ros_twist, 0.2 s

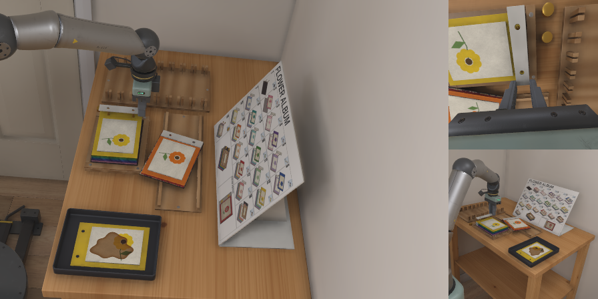R 549 267 66, 0 0 -100, -1 100 0, 23. Camera 633 -842 1093, 10 69 -72, 99 -1 13

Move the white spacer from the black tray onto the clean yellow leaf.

twist: {linear: {x: 0.003, y: 0.002, z: -0.026}, angular: {x: 0.00, y: 0.00, z: 0.00}}
gripper: {position: 0.014}
